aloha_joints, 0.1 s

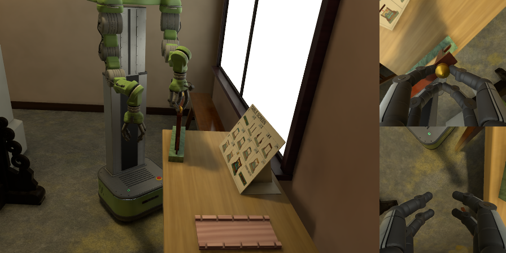R joints 12 -15 50 67 134 129 75, 462 -277 100, 0 0 -100, 68 73 0, 35, tips 18 -25 146, 18 25 147, -18 25 146, -18 -25 146. L joints -31 34 45 29 128 138 -104, 570 -95 270, 0 0 -100, 13 -99 0, 19, tips 19 17 146, 18 -18 145, -18 -5 145, -18 4 145. Torso joints 764. Base. Camera 1656 -987 842, -67 61 -43, 64 76 8
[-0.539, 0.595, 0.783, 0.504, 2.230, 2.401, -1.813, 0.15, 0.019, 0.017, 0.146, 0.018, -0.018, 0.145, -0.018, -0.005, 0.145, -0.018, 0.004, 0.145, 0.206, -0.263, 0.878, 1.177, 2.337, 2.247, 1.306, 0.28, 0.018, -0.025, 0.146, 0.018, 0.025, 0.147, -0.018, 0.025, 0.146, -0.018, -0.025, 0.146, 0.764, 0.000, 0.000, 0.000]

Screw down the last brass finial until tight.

[-0.536, 0.586, 0.803, 0.489, 2.235, 2.393, -1.898, 0.03, 0.018, -0.008, 0.134, 0.017, 0.019, 0.125, -0.018, 0.029, 0.122, -0.018, -0.030, 0.122, 0.205, -0.262, 0.879, 1.176, 2.337, 2.247, 1.306, 0.27, 0.018, -0.025, 0.146, 0.018, 0.025, 0.147, -0.018, 0.025, 0.146, -0.018, -0.024, 0.146, 0.764, 0.000, 0.000, 0.000]
